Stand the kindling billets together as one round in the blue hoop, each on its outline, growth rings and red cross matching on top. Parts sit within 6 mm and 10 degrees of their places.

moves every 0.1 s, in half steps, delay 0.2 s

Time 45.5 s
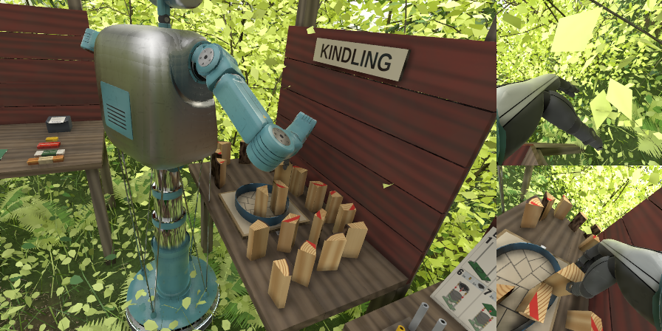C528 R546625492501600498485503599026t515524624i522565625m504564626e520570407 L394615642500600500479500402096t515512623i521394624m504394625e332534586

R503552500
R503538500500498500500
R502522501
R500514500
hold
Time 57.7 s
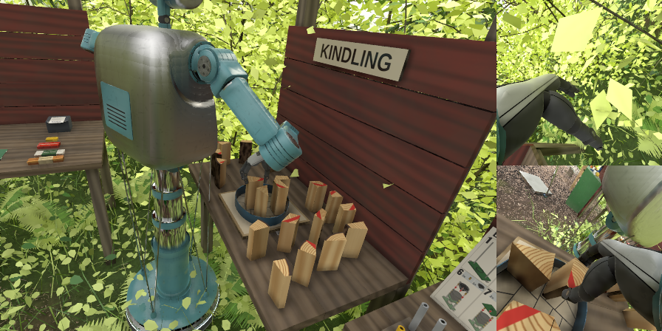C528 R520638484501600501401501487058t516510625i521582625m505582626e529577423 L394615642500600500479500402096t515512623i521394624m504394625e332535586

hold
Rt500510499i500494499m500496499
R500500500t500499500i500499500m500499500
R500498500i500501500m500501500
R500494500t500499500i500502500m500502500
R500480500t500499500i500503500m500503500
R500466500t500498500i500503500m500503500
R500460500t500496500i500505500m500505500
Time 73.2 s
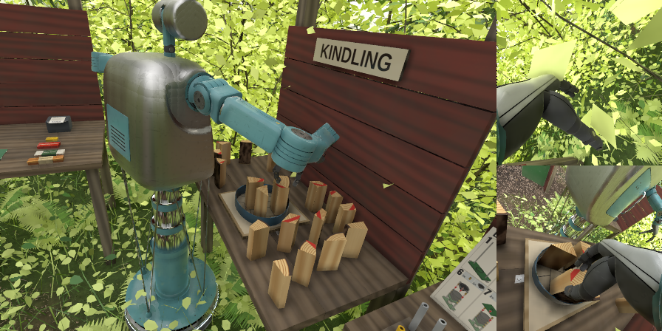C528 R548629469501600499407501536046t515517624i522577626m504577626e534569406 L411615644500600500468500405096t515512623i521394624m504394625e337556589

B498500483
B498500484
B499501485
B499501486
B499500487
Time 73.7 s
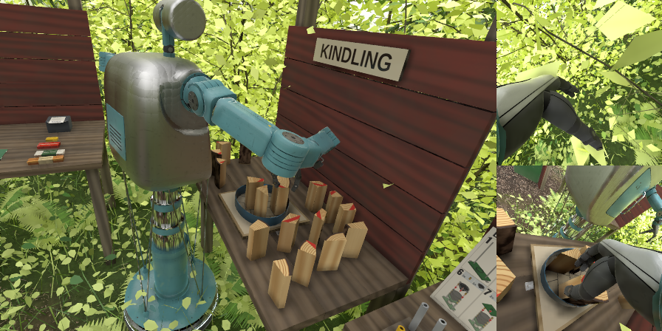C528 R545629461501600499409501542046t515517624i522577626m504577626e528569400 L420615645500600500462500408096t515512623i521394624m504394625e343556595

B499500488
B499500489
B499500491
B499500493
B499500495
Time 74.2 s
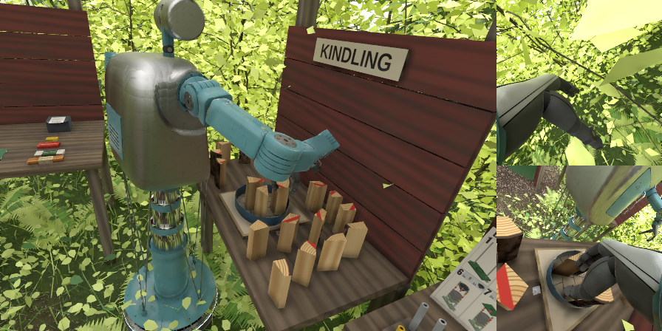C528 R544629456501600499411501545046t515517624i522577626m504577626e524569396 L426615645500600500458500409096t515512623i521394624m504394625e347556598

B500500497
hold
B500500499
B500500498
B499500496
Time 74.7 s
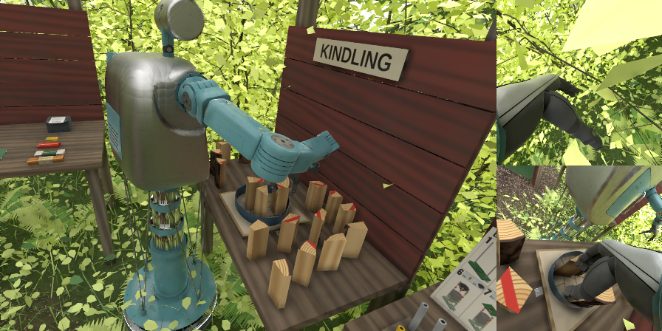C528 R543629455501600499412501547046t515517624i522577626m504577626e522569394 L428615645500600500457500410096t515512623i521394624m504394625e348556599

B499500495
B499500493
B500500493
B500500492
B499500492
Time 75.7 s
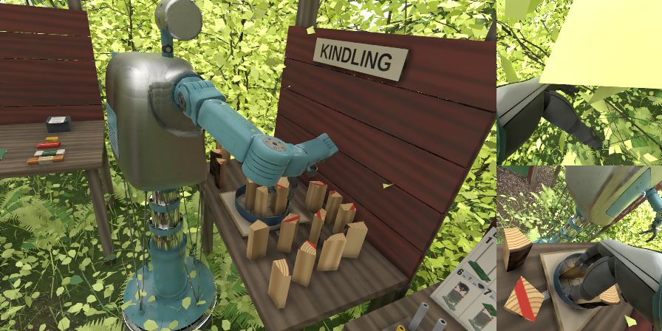C528 R540629449501600499414501551046t515517624i522577626m504577626e517569389 L435615644500600500452500412096t515512623i521394624m504394625e353556602

hold
hold
hold
hold
hold
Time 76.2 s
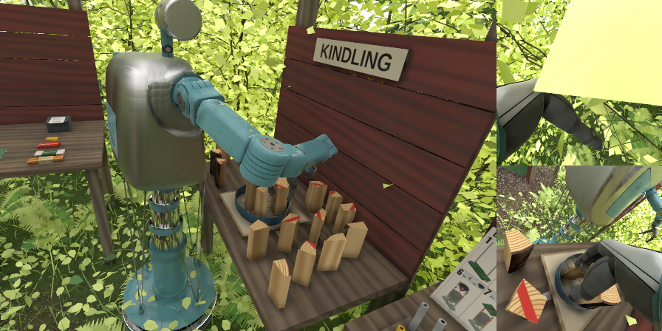C528 R540629448501600499414501552046t515517624i522577626m504577626e516569389 L435615644500600500452500412096t515512623i521394624m504394625e354556603

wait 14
R499484492500510500500 L503500484500502500500t500499500i500501500m500502500
R498468483500520500500 L507500467500504500500t500496501i500505501m500505500
R497460479500528500500e501354490 L513498451500510500500
R500460479502532501500e497340503 L518498442500518500500t500496501m500501500
R503460474502536501500 L523498438500522500500t500492502i503503501m500501500
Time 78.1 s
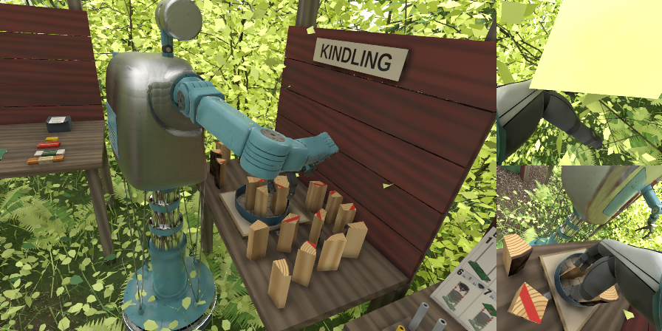C528 R539625446501600498420502559046t515517624i522577626m504577626e516551386 L435615640500600500451500413096t515510624i519399625m504397625e353556602

R504464467500542500500 L532498430500528500500t500487502i505505501m500502500
R502474454500556500500 L549500410498542499500t500485502i505505501m500504500
R501484443500570500500e430448475 L571498390498558499500t500504499i506494499m502501500
R503494437502576501500e417478462 L585502389499562502500i506492499
R499500442502576501500e416496461 L585500407497560500500t500510498i502493499
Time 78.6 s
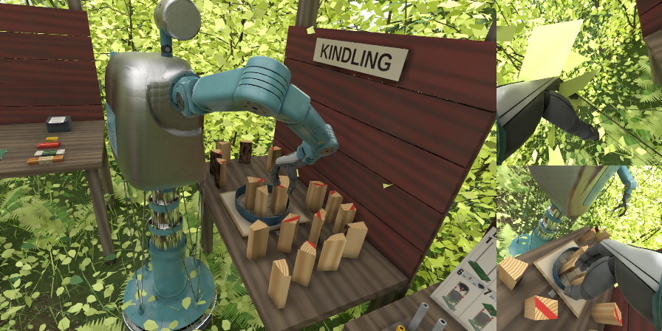C528 R539616439501600498445502584046t515517624i522577626m504577626e510527387 L439615626500600501437500423078t515497626i515408626m501401625e352555601

R492500444500576500500e413498467 L588500420498556499500
R492500444500574500500e409502471 L597500430498554499500
R496502442500574500500e411506475 L608500439498554499500
R498502441500576500500e413508482 L612502450498554499500
R496500442500576500500e423498493 L613510462498554499500
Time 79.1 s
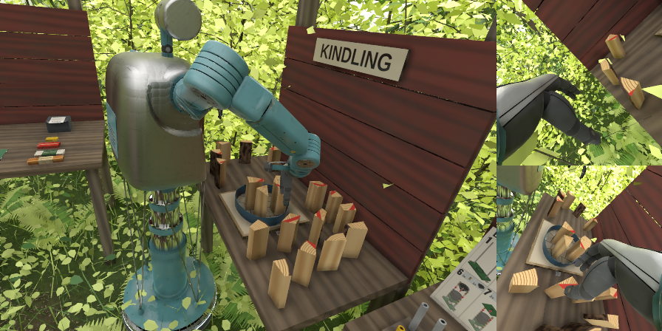C528 R538615421500600499519501598046t515517624i522577626m504577626e482525376 L466615600499600500405499470091t515506624i521400625m504400625e378553618

R495500444500576500500e444480505 L615524471498554499500e630488520
R497500445500576500500e458466512 L620542481501554498500
R498500443500574500500 L617554488501550498500
R496500442500574500500 L600562493498544499500
R496500442500576500500 L578558500500534497500
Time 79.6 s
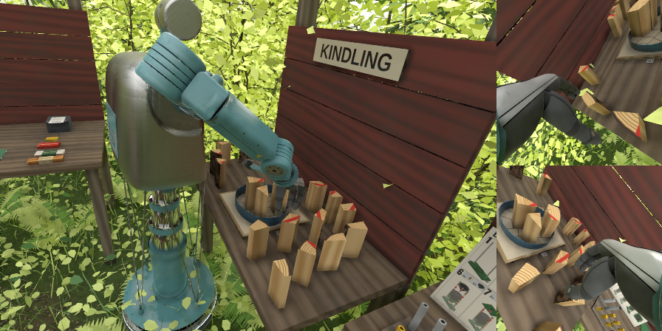C528 R538615406499600500578500562046t515517624i522577626m504577626e468519377 L497621591499600500402499520091t515506624i521400625m504400625e413551622

R496500442498576499500e548432545 L546544502500520497500
R498500443498574499500e570434553 L519528503501508498500
R498498449500572500500e586444556
R499500452500564500500e586460553 L500504503500500500500
R498500465498546499500e569476542
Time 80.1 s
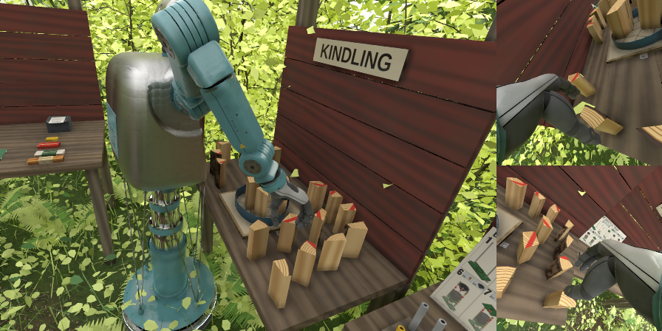C528 R537615392500600500600500505046t515517624i522577626m504577626e476505386 L511632590500600500408500540091t515506624i521400625m504400625e426557619

R500502479498528499500e545488530
R499500492500514500500e521494515
hold
hold
hold
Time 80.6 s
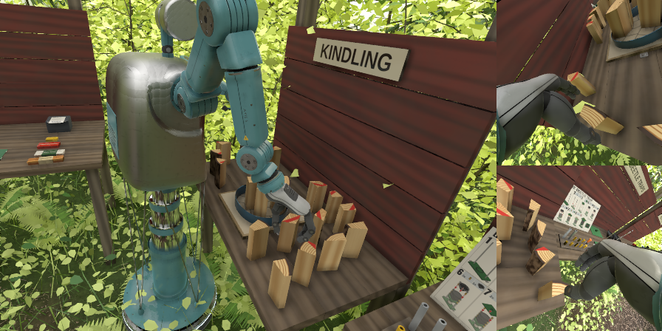C528 R536615384500600500595500467046t515517624i522577626m504577626e491499396 L511633591500600500408500540091t515506624i521400625m504400625e426557619

hold
L498508499t500495500i500504500m500504500
L497516500t500489500i500509500m500509500
L499528502t500487500i500512500m500512500
L500534500500502500500t500488500i500511500m500512500
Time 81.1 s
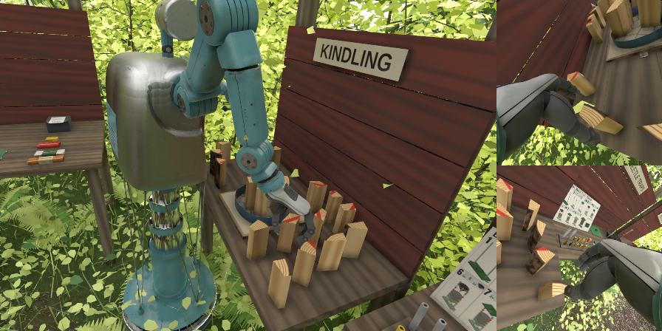C528 R536615385500600500595500468046t515517624i522577626m504577626e491499396 L511634590500600500408500540086t515504624i521402626m504402625e426557619

L498532499t500487500i500511500m500512500
L500520500t500487500i500511500m500512500
L500510500t500489500i500511500m500512500
L500504500t500502500i500504500m500501500
Lt500494499m500501499
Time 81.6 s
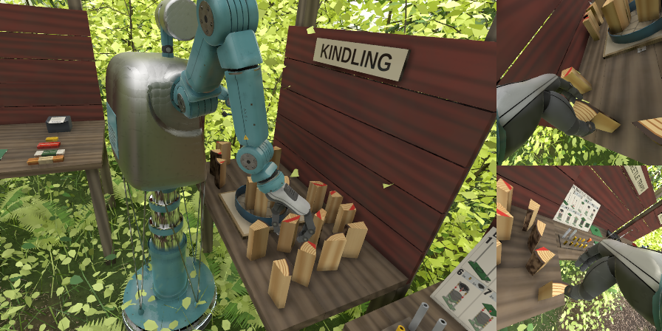C528 R536615384500600500595500468046t515517624i522577626m504577626e491499396 L511640591500600500409500541051t515487625i521421626m504420626e427561619

R500500500 Lt501486498i500505499m500503498
Lt501480497i500508498m500505498
Li499509499m500506499
L500498497t500481497i499511499m501510499
L500478482500506500500
L501452459500514500500e507472501
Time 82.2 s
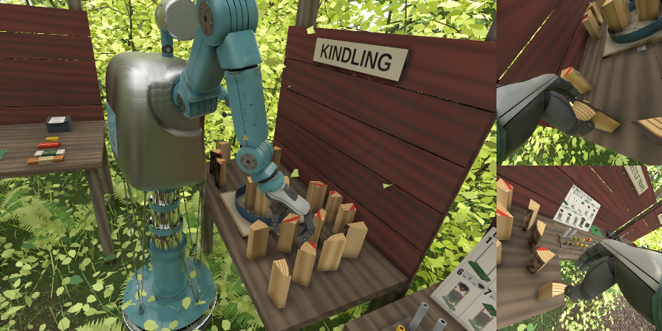C528 R536615384500600500595500468046t515517624i522577626m504577626e491499396 L511641591500600500409500541049t516485624i522422625m503419625e427561619

L502412423500528500500e514454499
L500382391500540500500e526444493
L497366372500548500500e537444487
L495372366500550500500e550446477
L496398361499552502500e564456467
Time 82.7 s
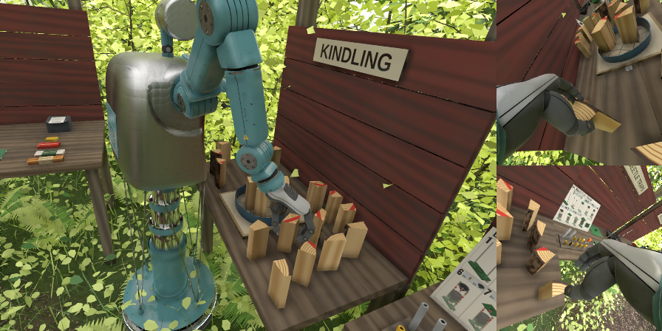C528 R536615385500600500595500468046t515517624i522577626m504577626e491499396 L511624576500600500418500557049t515485624i522423626m503419626e430553618

L496432361499552502500e574472458
L498466362499552502500e581494450
L499488364498550499500e584506440
R500500500 L496500364498550499500e587512427
L496500364500550500500
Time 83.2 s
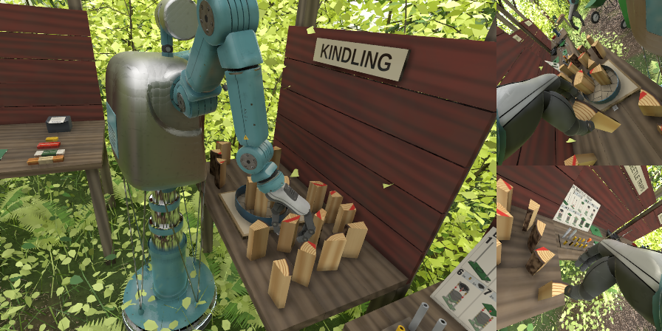C528 R536615384500600500595500468046t515517624i522577626m504577626e491499396 L510601540500600501453499588049t515485624i522423626m503419626e448543609

L496500364499550502500
L498500365497550500500
L497500370498548499500e565520388
L496502380500544500500e554514383
L496500408500534500500e536512405
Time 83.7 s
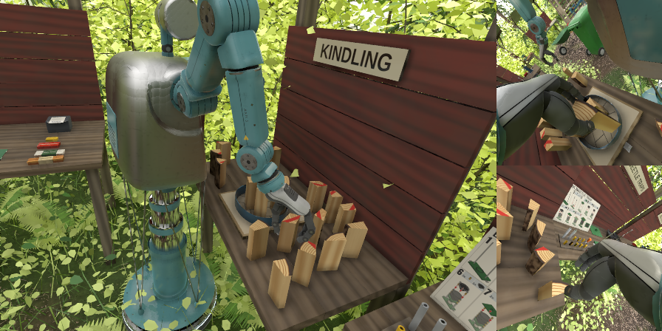C528 R536615384500600500595500468046t515517624i522577626m504577626e491499396 L509601500500600500502500600049t515485624i522423626m503419626e473549579

L498500441498522499500e519508437
L499502473
hold
hold
hold
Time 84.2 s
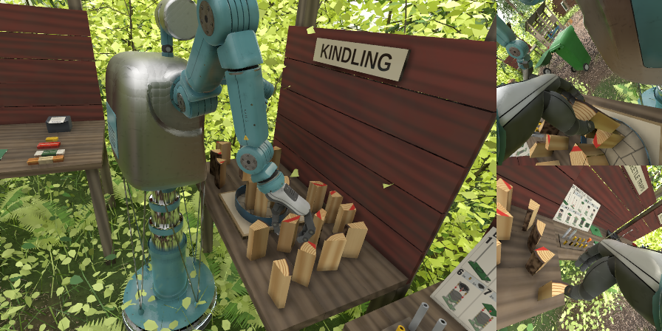C528 R536615384500600500595500468046t515517624i522577626m504577626e491499396 L508602482500600500524500597049t515485624i522423626m503419626e478551564

L500498500
hold
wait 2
L496502502500504500500
L492508504498504499500
L493516502
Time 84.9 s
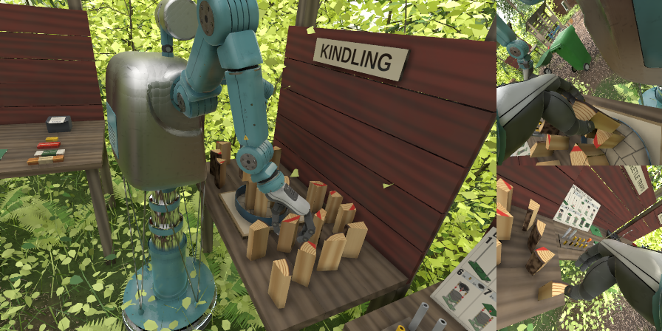C528 R536615384500600500595500468046t515517624i522577626m504577626e491499396 L508602482500600500524500597049t515485624i522423626m503419626e478551564

L497524500500502500500
L500536500
L502548501
L502556501e497552497
L502562501e494564495
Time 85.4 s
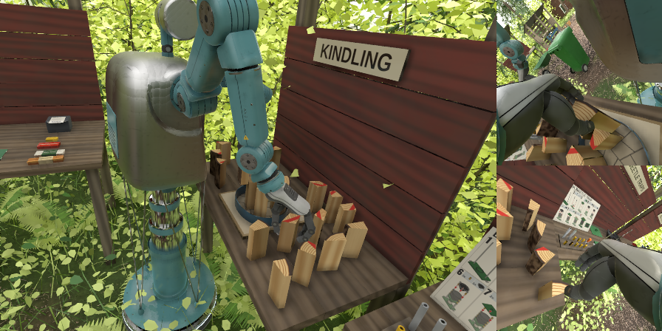C528 R536615384500600500595500468046t515517624i522577626m504577626e491499396 L507608483500600499527501596049t515485624i522423626m503419626e478557565

L503564500e491566492
L503564500e489562491
L500566500e488558490
L500562500e488548490
L498550499e488540490
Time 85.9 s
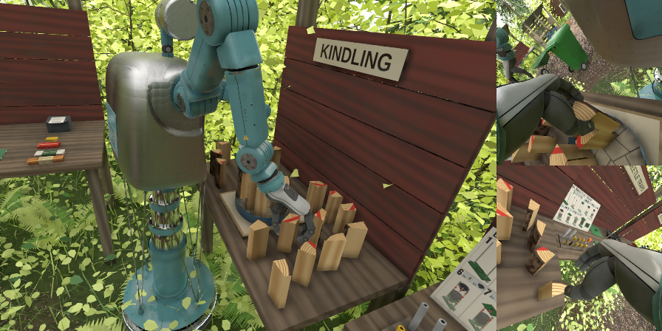C528 R536615384500600500595500468046t515517624i522577626m504577626e491499396 L508625483500600499527501596049t515485624i522423626m503419626e475573562

L498538499e488536493
L498524499t502481497i498510498m502510498e491524495
L500514500
hold
hold
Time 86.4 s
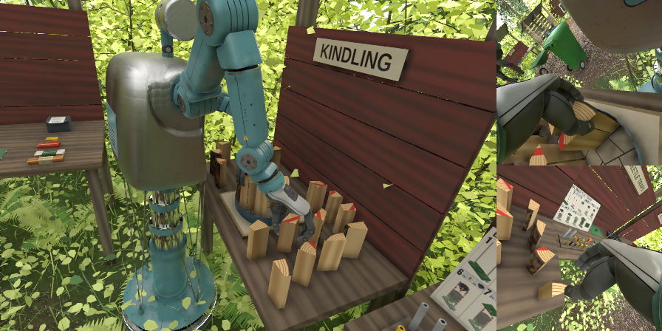C528 R536615384500600500595500468046t515517624i522577626m504577626e491499396 L508636483500600499527501596049t516485624i522423626m504419626e473581560

Lt500486498i498507499m501507499
Lt500495500i499502500m500503500
L500498500t500501500i500499500m500499500
L500494500t500501500i500499500m500499500
L500484500t500501500i500498500m501498500
L500472500t500502500i500498500m501498500
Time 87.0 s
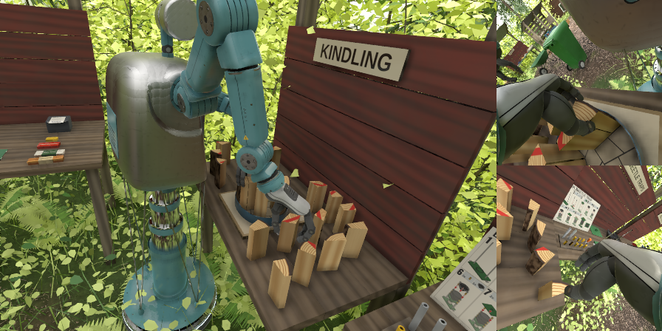C528 R536615384500600500595500468046t515517624i522577626m504577626e491499396 L508636483500600499527500596052t516487624i521422626m503418626e473581560

L500466500t500505500i500493500m500495500
L500468500i500494500m500496500
L500480500t499503500i500496500m500499500
hold
hold
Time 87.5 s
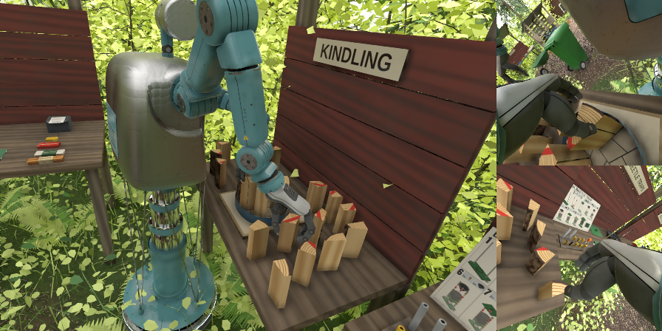C528 R536615384500600500595500468046t515517624i522577626m504577626e491499396 L508629483500600499527500596062t516492624i521415626m504414626e474578562

hold
B498501504
B493503518
B486505535
B479507550
B474508560
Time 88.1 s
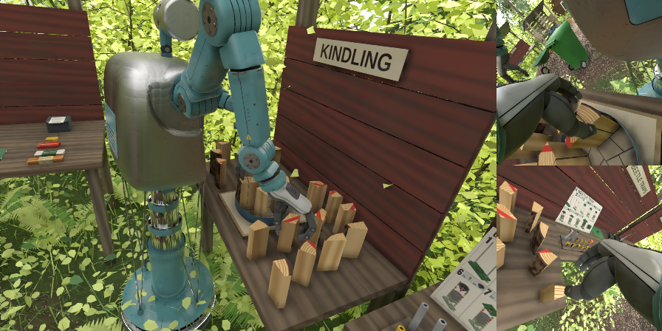C528 R539615390500600500596500473046t515517624i522577626m504577626e493499399 L505629486500600499521500598062t515492624i521415626m504415626e467578563

B473508563
B476508558
B480507548
B487504533
B494502515
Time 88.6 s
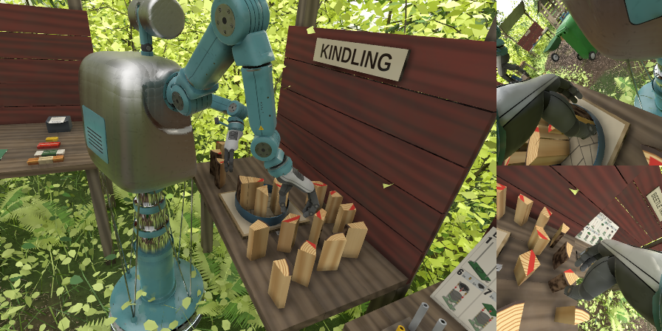C528 R544615412500600500600500494046t515517624i522577626m504577626e498499411 L490629499501600499500501600062t515492624i521415626m504415626e437578566

hold
hold
hold
hold
hold
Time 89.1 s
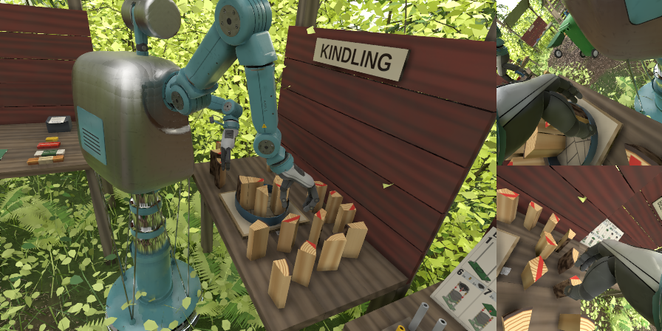C528 R545615414500600500600500497046t515517624i522577626m504577626e499499412 L489629500500600499497501600062t515492624i521415626m504415626e434578566

hold
R499500494500490500500t500498500i500502500m500501500 L494482516500492500500
R497500487500478500500t500493500i500507500m500507500e471510466 L487466534500482500500
R494498482500472500500t500488500i500513500m500513500 L484460544500478500500
R493498481500470500500t500484500i499516500m500517500 L483464546500476500500
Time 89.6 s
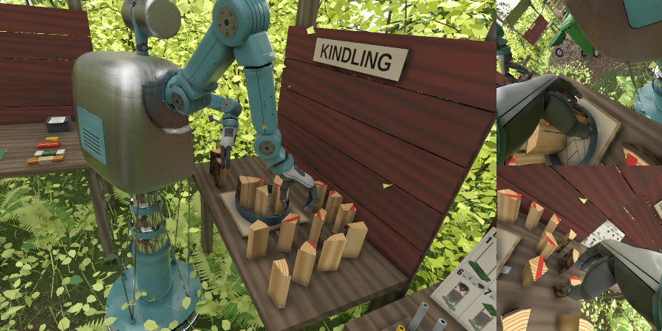C528 R545615414500600500600500502047t515516624i522578626m504578626e497500411 L488627502501600500493500600062t515492624i521415626m504415626e433577567

R495500481500470500500t500484500i499516500m500516500 L483466546500476500500
R497500479500470500500 L483466546499476502500
R496500476500470500500e388592409 L481470547499474502500
R495500475500468500500e394608421 L479482550500474500500
R492500478500466500500e430588452 L476492550500474500500
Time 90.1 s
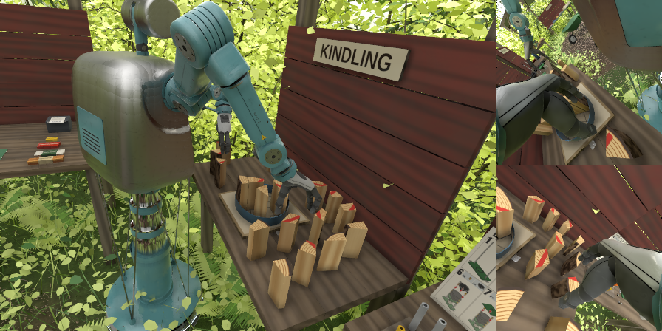C528 R544615408500600500596500529088t515496625i521599626m504598626e480508394 L484617515501600499471501596062t515492624i521415626m504415626e424573581

R493500481500464500500e468554476 L478496552500472500500
R495500481500462500500e486540486 L478496554502470501500
R494500469500450500500e487560481 L467498571502460501500
R492500457500432500500e494582479 L450500594499448502500
R487498450500422500500e516578484 L439500608499440502500
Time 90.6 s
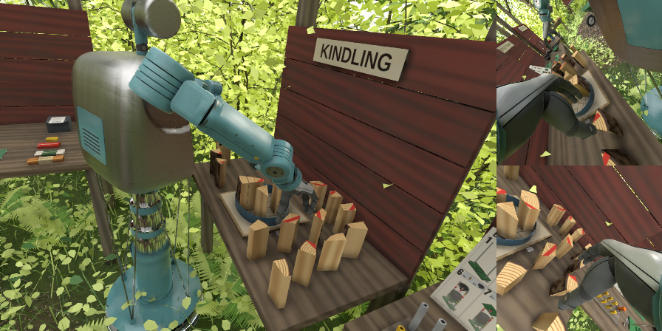C528 R542615401500600500578500563089t515495625i521599626m504599626e463532380 L476615531501600500443500582062t515492624i521415626m504415626e407570596

R487502450499420502500e539556494 L432500610500438500500
R490516450499420502500e557542501 L430500608500438500500
R490534450499420502500 L427500606499438502500
R487558450497422500500 L424500603500436503500
R487576453497426500500 L420502602502436501500
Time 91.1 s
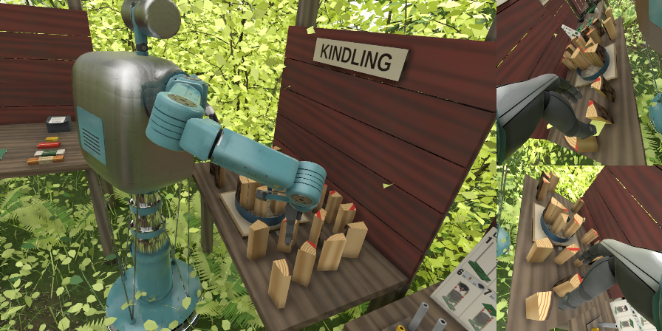C528 R539618388500600501517499599089t515495625i521599626m504599626e474549379 L458615560501600500408501539062t515492624i521415626m504415626e373568606

R492568462497442500500 L415500601502438501500
R496548473497462500500 L411500600500438503500e378470474
R496526486496480502500 L407500599499438502500
L404500597500436500500
L399500593502436501500
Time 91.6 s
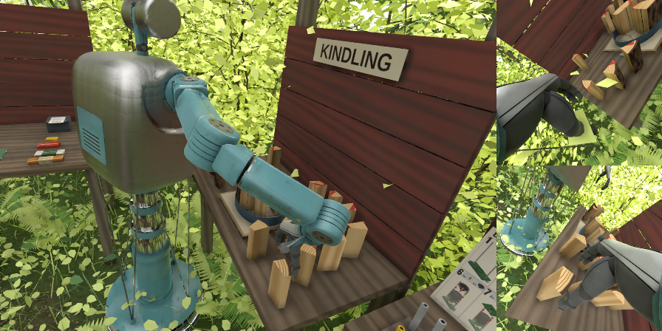C528 R537632380500600501473499596089t515495625i521599626m504599626e487558382 L438615584500600500401500487062t515492624i521415626m504415626e346564602

R501500498500500500500 L395500592502438501500
L393502590500438500500
R500500500 L389500589500438500500
L384500588499438502500
L381500586500438503500
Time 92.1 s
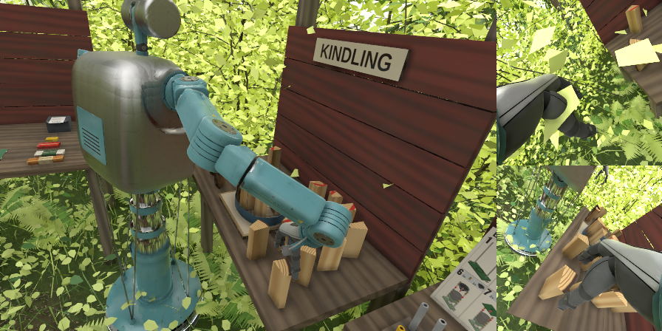C528 R537633379500600500472500596089t515495625i521599626m504599626e489559383 L407615611501600500428501430062t515492624i521415626m504415626e317553585

L381502580500438503500e465480455
L383500577502442501500e469486459
L406500559500454500500
L437500538500470500500
L469502518502484501500
